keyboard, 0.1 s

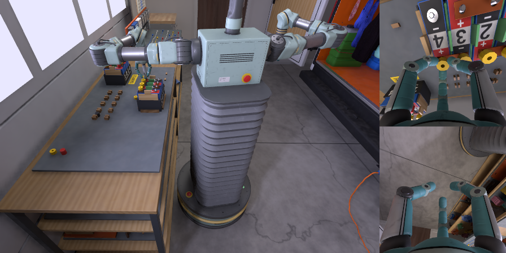R 552 497 1297, 0 100 0, -98 0 18, 34, tips 0 -25 146, 22 12 147, -22 12 147. L -275 566 1176, 0 100 0, 31 0 -95, 21, tips 0 19 146, 16 -9 146, -16 -9 147. Base. Camera 729, 1 64 77, 100 -1 0

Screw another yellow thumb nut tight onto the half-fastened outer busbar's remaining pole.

L> z5
